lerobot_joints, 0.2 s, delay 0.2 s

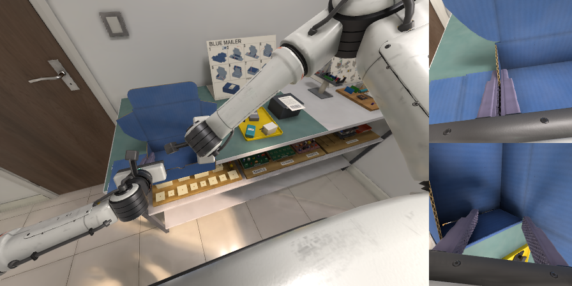R joints 114 14 -129 117 -124 70 34, 510 -97 917, 65 -14 -75, 74 -12 66, 79. L joints 50 38 -84 121 -6 -82 -94, 528 115 877, 87 -2 -50, -2 -100 1, 3. Torso joints 359. Base. Head -17 49. Camera 145 -23 1325, 63 -20 -75, -30 -95 0
{"right_j1.pos": 114.0, "right_j2.pos": 13.5, "right_j3.pos": -128.8, "right_j4.pos": 117.5, "right_j5.pos": -123.9, "right_j6.pos": 70.2, "right_j7.pos": 34.3, "right_grip.pos": 62, "left_j1.pos": 50.0, "left_j2.pos": 37.7, "left_j3.pos": -84.3, "left_j4.pos": 121.5, "left_j5.pos": -6.5, "left_j6.pos": -82.2, "left_j7.pos": -94.0, "left_grip.pos": 2, "t1.pos": 359.0, "forward.pos": 0.0, "left.pos": 0.0, "turn_left.pos": 0.0, "pan.pos": -17.3, "tilt.pos": 48.7}

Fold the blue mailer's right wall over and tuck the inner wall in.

{"right_j1.pos": 114.3, "right_j2.pos": 14.8, "right_j3.pos": -130.2, "right_j4.pos": 118.3, "right_j5.pos": -124.0, "right_j6.pos": 70.8, "right_j7.pos": 33.3, "right_grip.pos": 62, "left_j1.pos": 49.9, "left_j2.pos": 41.0, "left_j3.pos": -84.0, "left_j4.pos": 122.5, "left_j5.pos": -6.1, "left_j6.pos": -80.0, "left_j7.pos": -94.0, "left_grip.pos": 0, "t1.pos": 359.0, "forward.pos": 0.0, "left.pos": 0.0, "turn_left.pos": 0.0, "pan.pos": -17.2, "tilt.pos": 48.7}
